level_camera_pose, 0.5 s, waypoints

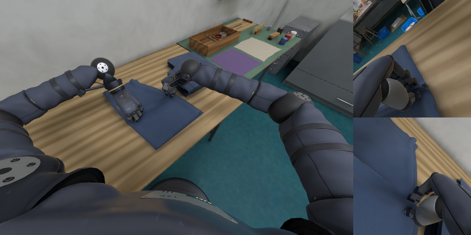R -36 458 442, -1 100 1, -69 -1 72, 3, tips 15 34 124, 21 52 126, 6 52 127, -13 47 122, -28 49 109. L -193 457 292, 0 100 -1, -69 1 72, 3, tips 15 -30 124, 21 -48 125, 3 -48 126, -13 -48 122, -28 -49 110. Base. Head 12 56. Camera 485, 0 83 56, 100 0 0
R491614361499600501431499572003t500500500i500500500m500500500r500500500l500500500 L452614323500600499431501572003t500500500i500500500m500500500r500500500l500500500 B500500500 E500500

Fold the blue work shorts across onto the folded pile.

R491604361500600500431500573000t505539480i498476488m498485492l500501500 L452604323501600499431501573000t505463483i498521489m502511493r500502500 B500500501
